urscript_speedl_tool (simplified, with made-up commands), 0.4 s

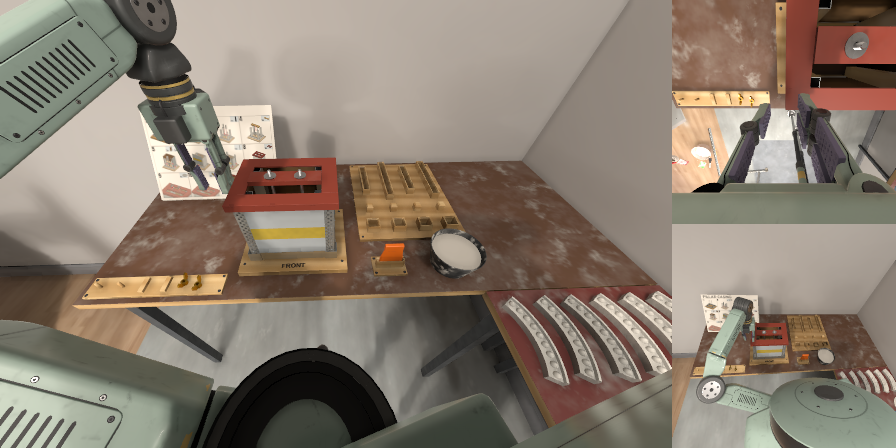R -240 266 366, 0 100 1, 100 0 4, 34. Base. Head -17 47. Camera 529, 0 73 68, 100 0 0

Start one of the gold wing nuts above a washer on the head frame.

speedl(in_tool([-0.108, -0.129, 0.119, 0.00, 0.00, 0.00]), a=5)
rq_move(182)
set_base([0.000, 0.000, 0.000])
set_head([0.00, 0.00])
